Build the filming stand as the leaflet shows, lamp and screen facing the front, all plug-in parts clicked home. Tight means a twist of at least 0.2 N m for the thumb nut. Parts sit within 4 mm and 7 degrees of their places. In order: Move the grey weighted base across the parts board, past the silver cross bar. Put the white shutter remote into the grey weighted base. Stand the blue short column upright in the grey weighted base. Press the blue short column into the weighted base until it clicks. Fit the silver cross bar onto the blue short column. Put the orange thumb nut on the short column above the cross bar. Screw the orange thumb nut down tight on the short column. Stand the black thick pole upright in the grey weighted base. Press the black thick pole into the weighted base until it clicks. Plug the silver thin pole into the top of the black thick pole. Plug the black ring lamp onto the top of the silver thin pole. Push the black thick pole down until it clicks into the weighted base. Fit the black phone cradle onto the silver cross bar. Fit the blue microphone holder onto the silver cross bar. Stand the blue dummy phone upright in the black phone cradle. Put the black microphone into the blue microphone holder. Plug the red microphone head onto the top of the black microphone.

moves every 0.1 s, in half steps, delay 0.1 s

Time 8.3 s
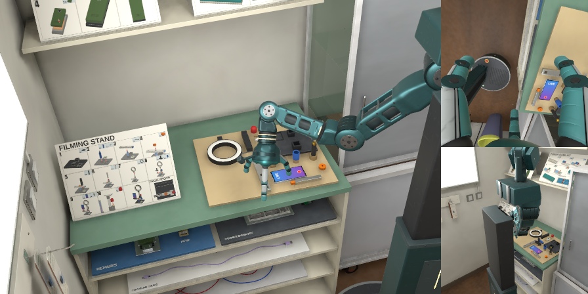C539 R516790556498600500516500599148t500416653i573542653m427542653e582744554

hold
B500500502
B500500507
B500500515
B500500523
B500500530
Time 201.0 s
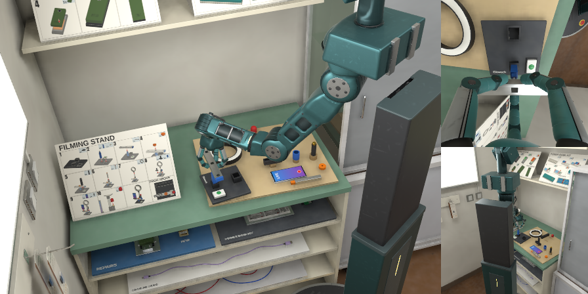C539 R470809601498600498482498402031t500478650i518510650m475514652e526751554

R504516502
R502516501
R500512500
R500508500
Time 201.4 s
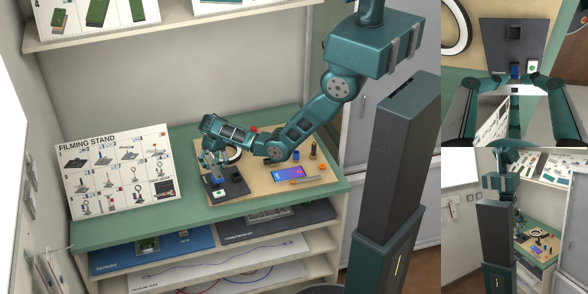C539 R471812602495600497483496402031t500478650i518510650m475514652e528752554

hold
hold
hold
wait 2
R498502499
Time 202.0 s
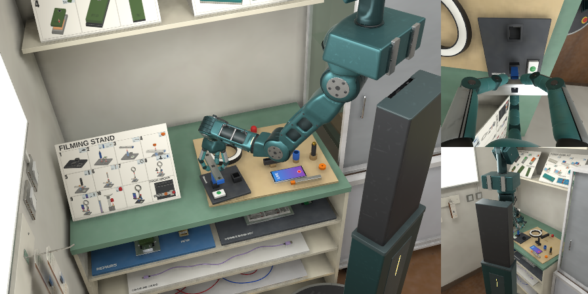C539 R471813602495600497483496402031t500478650i518510650m475514652e528752554

R498504499
R500506500499498502500
R501508498
R501508498
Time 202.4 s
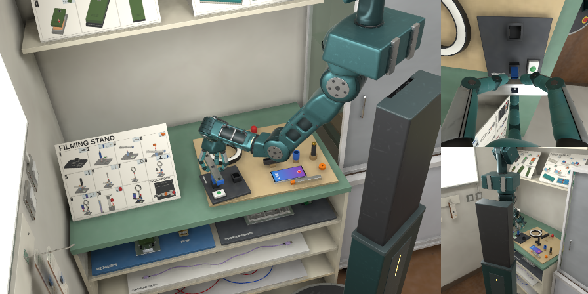C539 R470814602495600496483496401031t500478650i518510650m475514652e528752554

R500506500
hold
hold
hold
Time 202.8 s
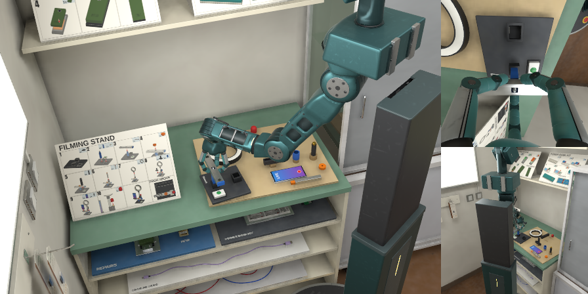C539 R470815601495600496483496401031t500478650i518510650m475514652e528752554

R500502500
R501506498
R501510498
R500512500
R500512500
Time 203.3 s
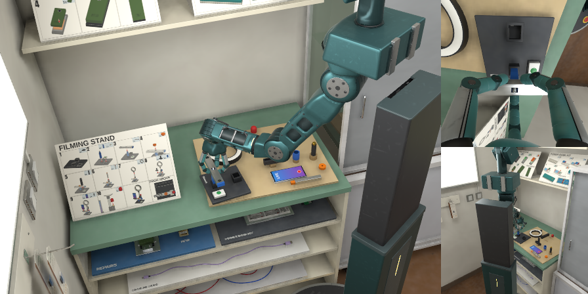C539 R470816601495600496483496401031t500478650i518510650m475514652e528752554

R500508500
R500506500
hold
hold
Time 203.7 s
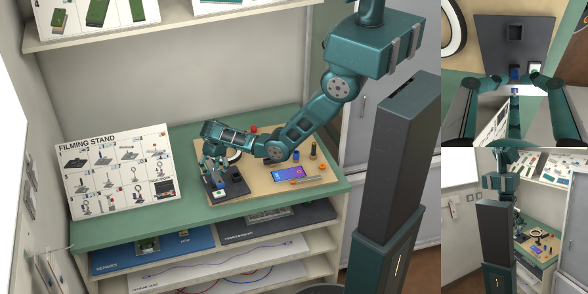C539 R470818601494600497484496401031t500479649i518510649m475514652e528751554

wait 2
Rt500503499i493496497m515492494
Rt500497501i501500500m507496497
Rt500489503i509505503m498501500
Rt500487503i512507503m495503500
Rt500488502i512507502
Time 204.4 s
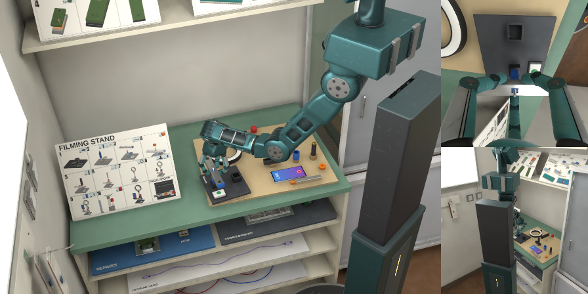C539 R470818601494600496484496401039t500472651i522513651m474515652e528751554

Rt500495501i507504501m496502500
Rt500499500i502501500m499501500
Rt500501500
hold
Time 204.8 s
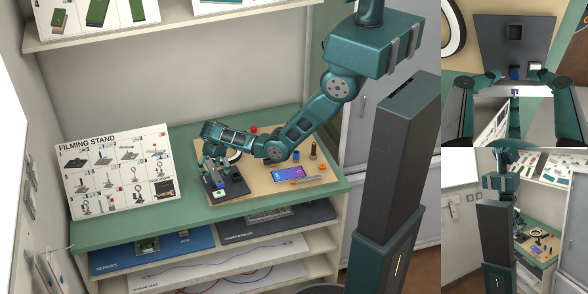C539 R470818601495600496483495401054t500465653i531518652m470517652e528751554

R500498500
R500494500
R501490498
R503478499502502501500
R506464501502504501500
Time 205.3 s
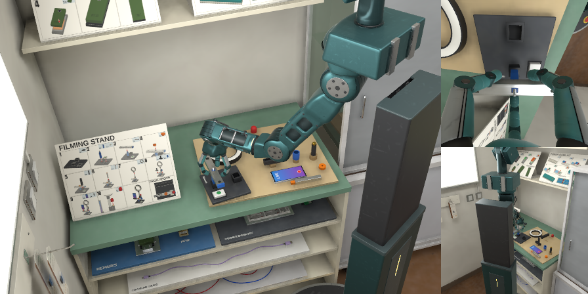C539 R470817601495600496483496401053t500465653i530518652m470517652e528752554

R519452503504506504500t500505500i496498500m504498500
R539448506509512509500
R565462512513516511500t500501500i499499500m501499500
R587484518513518509500t500504499i495497499m505497499
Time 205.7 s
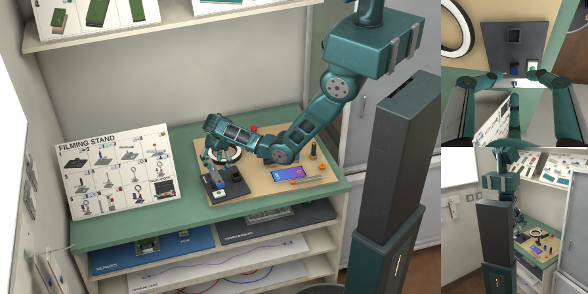C539 R474808602491600501479499402047t500469653i528516652m472516652e533755552

R599506520513516506500t500501500i499499500m501499500
R604522520511514505500t500504499i496498499m504498499
R602532519507514504500t500499500i501500500m499500500
R604536520506514501500
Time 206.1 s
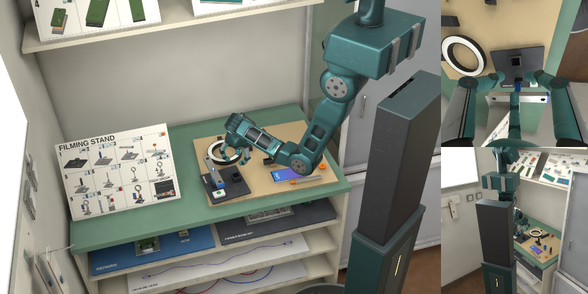C539 R493808606486598511468505405041t500471652i525515652m475515652e548761545

R604532520506514501500i501501501m499501501
R605530518504516500500
R606526521502516496500
R605522523500516496500
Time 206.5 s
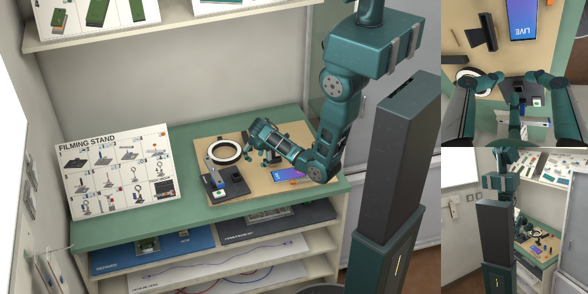C539 R514815611486598515458508410043t500470652i526515652m474515652e561764538

R605522523498516495500
R605524518496516496500
R606526517492516494500
R606528515490514493500
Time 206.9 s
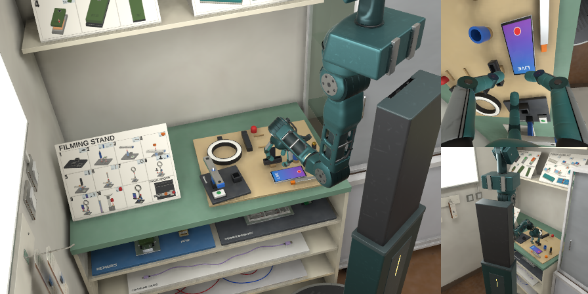C539 R536819615490598515448508415043t500470652i526515653m474515653e566764534

R605528514490514493500
R603528513490514493500
R603528513488514492500
R599524516488514492500
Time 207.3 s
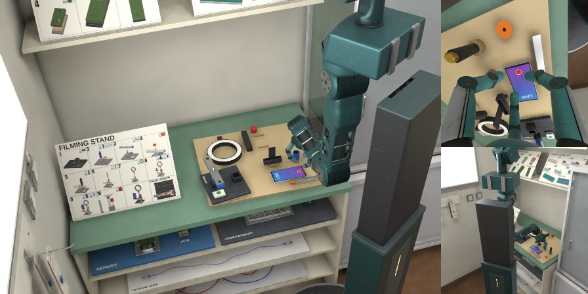C539 R557825618495600508440503420043t500470652i526515653m474515653e566764535

R584518515489512495500
R562512511491508496500
R535506506496504496500
R514502503
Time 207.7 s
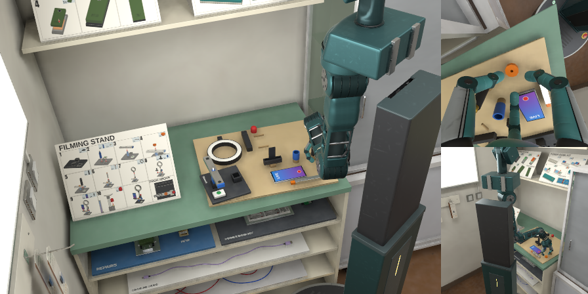C539 R575829620498600500434499425043t500470652i526515653m474515653e567764541

hold
hold
hold
hold
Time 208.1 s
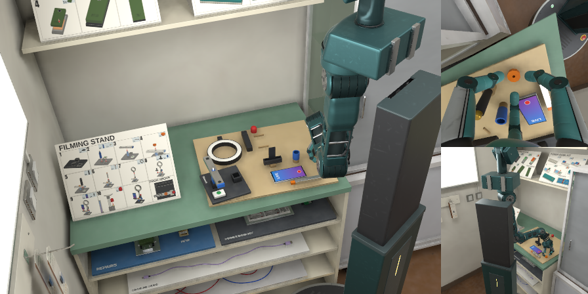C539 R577830621500600500434500425043t500470652i526515653m474515653e567764542

R500506500
R499514502
R499522502500502500500
R499528502
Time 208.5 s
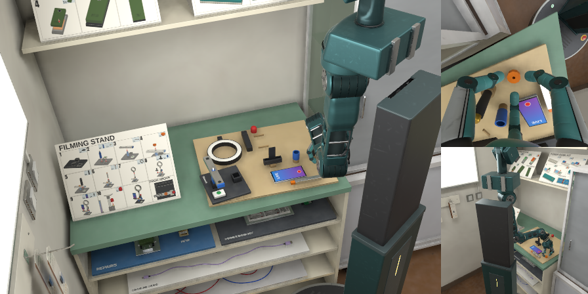C539 R577831621500600500434500425043t500470652i526515653m474515653e567764542

R499530502
R500526500
R500516500
R500510500
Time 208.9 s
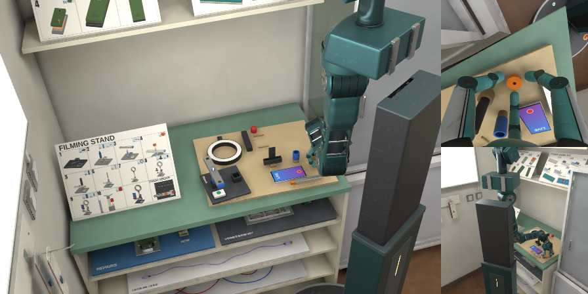C539 R577837621500600500433500426043t500470652i526515653m474515653e567764544

hold
hold
hold
Rt500505500i495497500m505497500
Rt500510500i490494500m510494500
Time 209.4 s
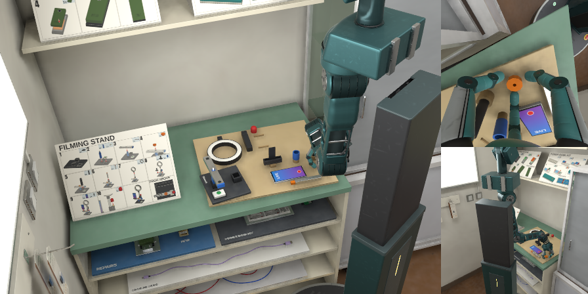C539 R577838621500600500433500426043t500470652i526515653m474515653e567763544

Rt500502500i496498499m504498499
Rt500506498i492495496m508495496
Rt500503500i497498500m503498500
Ri500500501m500500501
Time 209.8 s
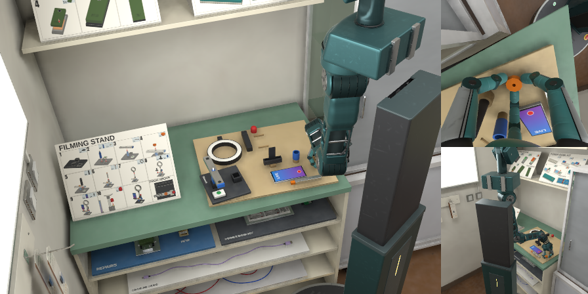C539 R577838621500600500433500426026t500477651i518510651m482510651e567764544

Rt500499500i499500500m501499500
Rt500502498i494497496m506497496
Rt500506496i490494494m510494494
Rt500507497m509495495
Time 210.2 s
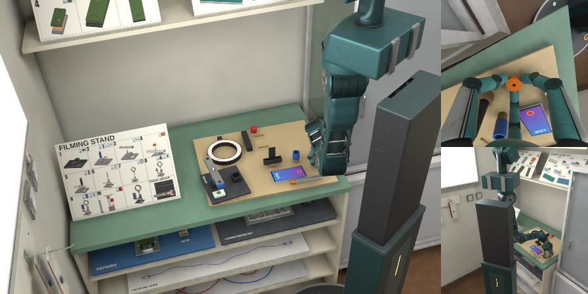C539 R577838621500600500433500426025t500478652i517510651m482510651e567764544

Ri492496497
hold
Rt500505498
Ri492496496
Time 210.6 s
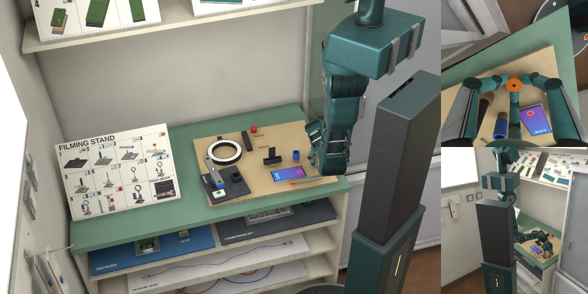C539 R577838621500600500433500426024t500478651i517510651m483510651e567764544

hold
R500496500
R500490500
R493482496500496500500
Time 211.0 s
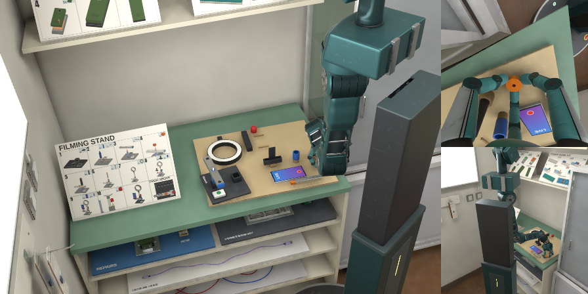C539 R577837621500600500433500426024t500478651i517510651m483510651e567764544

R479472492500492500500
R457466483500484500500
R432464475500474500500
R413464473500466500500
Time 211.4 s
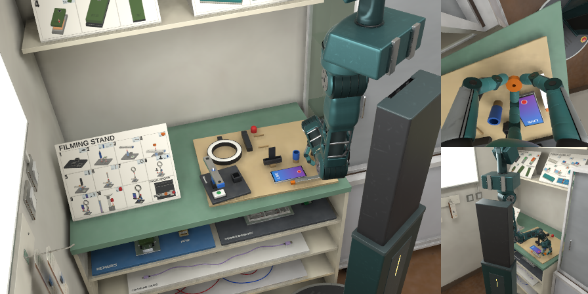C539 R571831619500600500439500421024t500478651i517510651m483510651e566764541

R401462475500460500500
R396464480497460501500
R393466487497460501500
R389470490497460501500
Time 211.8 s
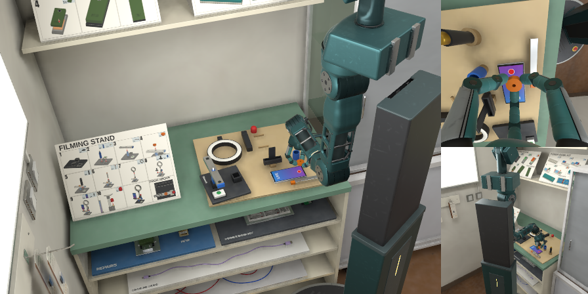C539 R551824614501600500463500407024t500478651i517510651m483510651e566764535

R388472491499460502500
R387472489498460504500
R386472486498460504500
R389468485499462502500
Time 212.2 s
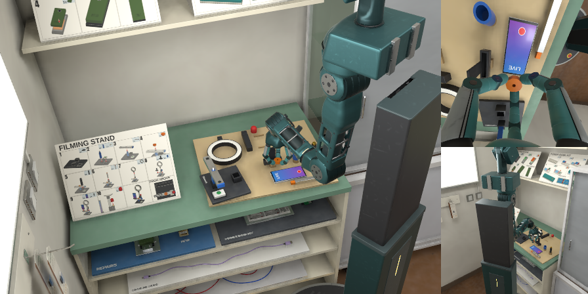C539 R528818612500600499490500400024t500478651i517510651m483510651e563764539

R392466484499462502500
R393462483499460502500
R394462483497460501500
R392464484497462501500
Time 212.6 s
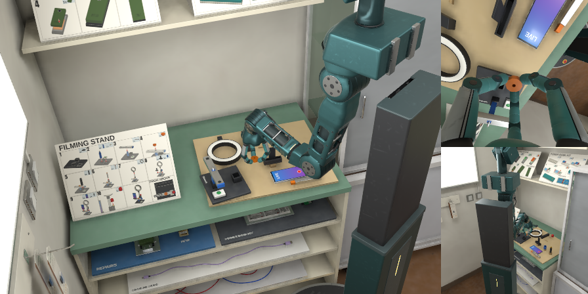C539 R506811608500600499518499402024t500478651i517510651m483510651e556763544

R389470485499462502500
R390480483501464503500
R392490480501466503500
R402498476499472502500
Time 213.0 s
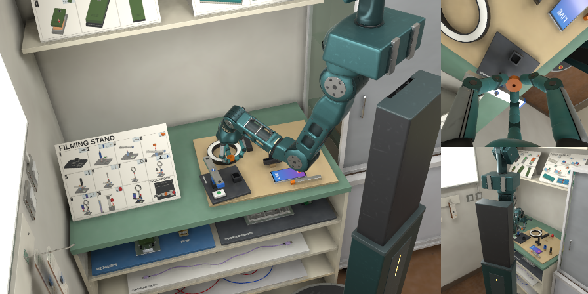C539 R483806605501600499543499410024t500478651i517510651m483510651e544759550

R419506478499478502500
R447510485501484503500
R475510492
R493506496
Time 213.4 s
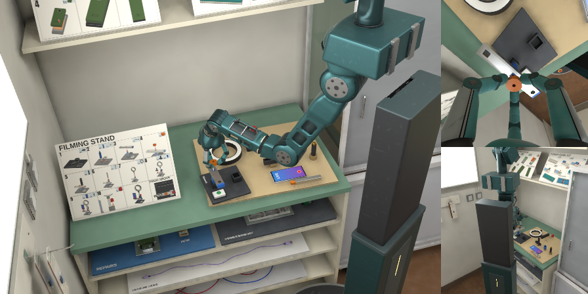C539 R469807601500600499556499417024t500478651i517510651m483510651e535755552

R498502499500500500500
hold
hold
hold
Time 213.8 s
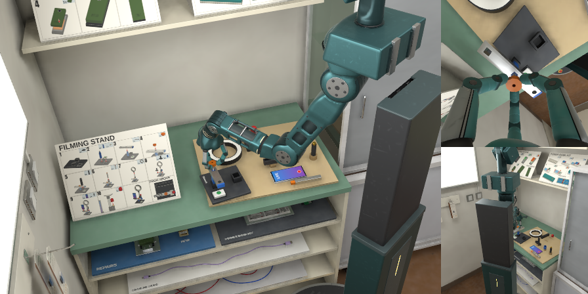C539 R468808600500600499556499417024t500478651i517510651m483510651e534755552

hold
R502502501503500504500
R502504501506500505500
R504508500508500506500
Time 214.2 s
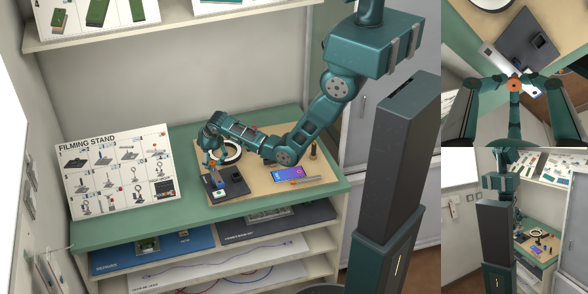C539 R468808600499600500556501417024t500478651i517510651m483510651e535755552

R503512499507500504500i491496496
R502514501505500503500
R499512502
R500510500i491496496
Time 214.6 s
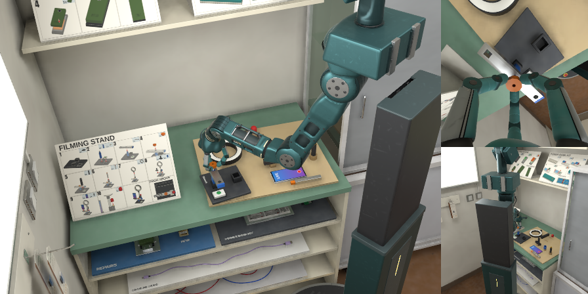C539 R468810601496600505556506418024t500478651i517510651m483510651e537757550

Ri491496496
R500508500i491496496
Ri491497496
Ri491497496
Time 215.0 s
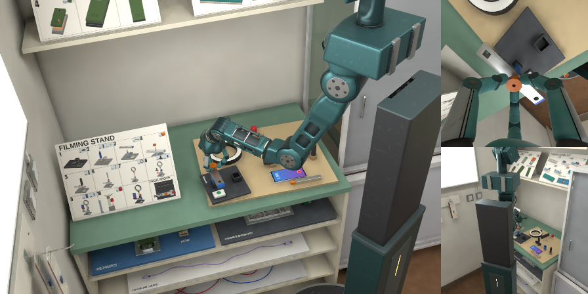C539 R468811601496600505556506418024t500478651i517510651m483510651e537757549

Ri491497496
Ri491497496
R500500500i491497496
R500504500i491497496
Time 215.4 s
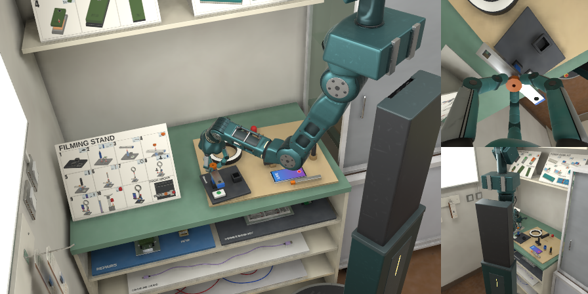C539 R468811601496600505556506418024t500478651i517510651m483510651e537757550

R500506500496500498500i491497496
R497506501494500495500i491497496
R497502501492500494500i491497496
R497500501493500496500t500504499i491497496m509496496
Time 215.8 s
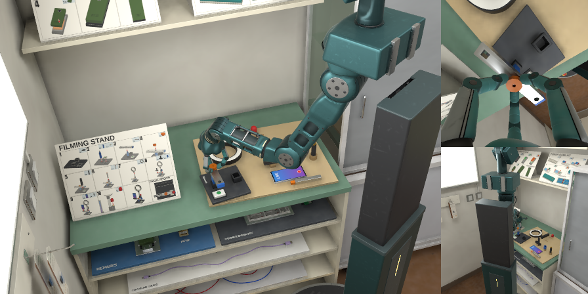C539 R468812601498600502556503417024t500479651i517510651m483510651e536756550

R499502502495500497500i491497496m509496496
R500500500i491497496m509496496
Ri491497496m509496496
Ri491497496m509496496
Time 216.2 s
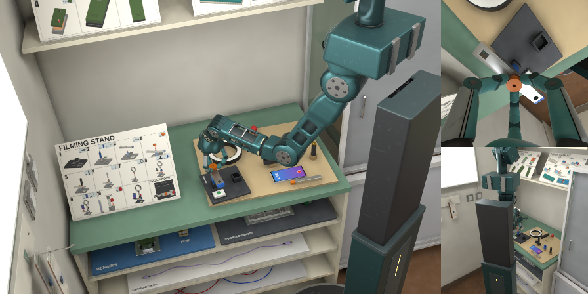C539 R468812601500600499556500417024t500478651i517510651m483510651e534755552

Ri491497496m509496496
R500502500500504500500i491497496m509496496
R500502500500514500500i491497496m509496496
R498502499500544500500i491497496m509496496
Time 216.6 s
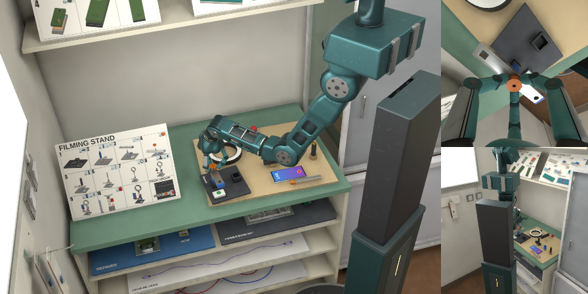C539 R468812601500600500555500416024t500478651i517510651m483510651e534755552

R498502499500574500500i491497496m509496496
R498502499498590499500i491497496m509496496
R498500499498594499500i491497496m509496496
R497500501501594498500i491497496m509496496
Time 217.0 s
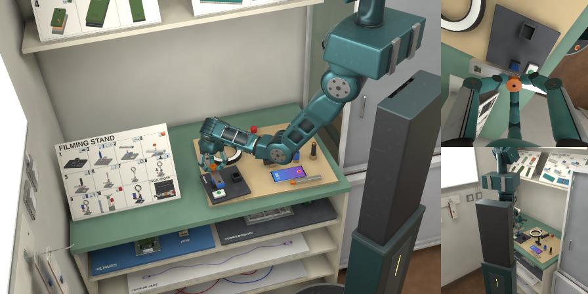C539 R468812600499600499507499400024t500478651i517510651m483510651e529753552

R499502502501596498500i491497496m509496496
R500500500499596497500i491497496m509496496
R500500500498594499500i491497496m509496496
R499500502498592499500i491497496m509496496
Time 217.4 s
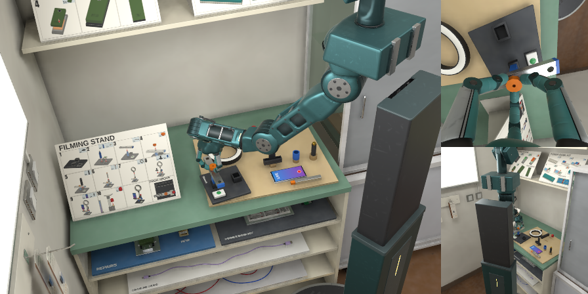C539 R468812600499600500444500417024t500478651i517510651m483510651e518745556

R499502502498586499500i492498497m508497497
R500500500499562497500t500502500i497499499m503499499
R500500500500534500500t500499500i501500500m499500500
R500500500500510500500
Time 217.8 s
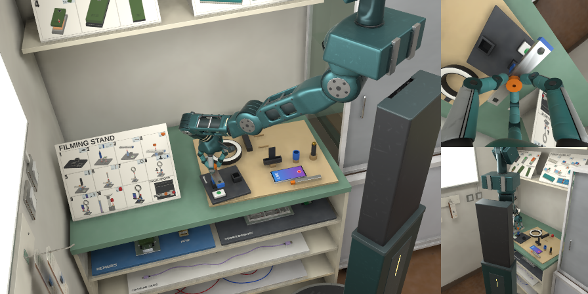C539 R468812600500600500410500456025t500478652i517510651m482510651e507730564

R500500500498494499500t500499500i501500500m499500500
R499500502498464499500t500499500
R499500502499432502500
R501502498499410502500
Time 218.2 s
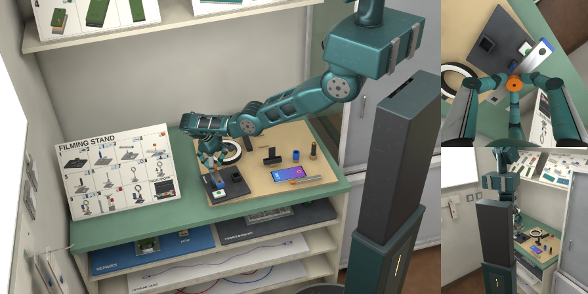C539 R468812601500600499417500444028t500476652i519511651m481511651e507731563

R503500499502398501500
R503500499502394501500
R503500499502394501500
R500500500500394500500
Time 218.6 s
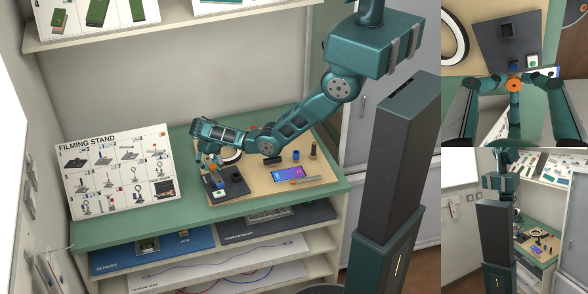C539 R468812600500600499474499404028t500476652i519511651m481511651e520747555

R500502500500394500500t500501500
R502502501499394502500
R502500501501394503500
R501498503501414503500t500498501i502501501m502499501
